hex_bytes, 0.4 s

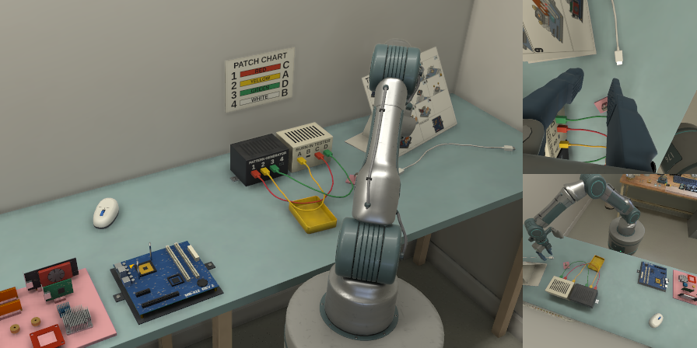R 408 970 1637, 9 99 5, 32 2 -95, 42. Base. Camera 1909, 1 56 83, 100 -2 0

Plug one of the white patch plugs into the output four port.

A7A866ABF64273F3CB882800800800
